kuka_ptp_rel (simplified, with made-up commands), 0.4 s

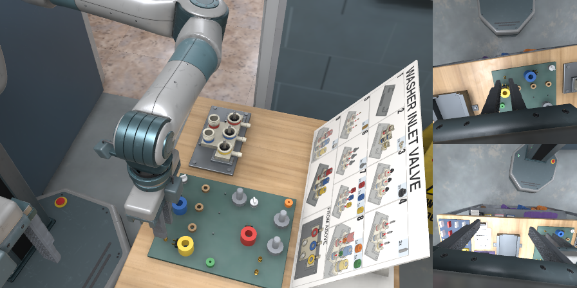R joints 101 56 -81 124 -74 101 -109, 475 -278 238, 0 0 -100, 0 100 0, 128. L joints 81 12 -83 99 -99 96 -88, 550 -38 74, 1 0 -100, -10 100 0, 21. Torso joints 713. Camera 777 -346 776, -23 59 -78, 93 36 0

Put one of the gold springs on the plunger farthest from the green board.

L: PTP_REL {A1 -1.58, A2 0.13, A3 -1.06, A4 -0.73, A5 -1.24, A6 -1.33, A7 -0.78}
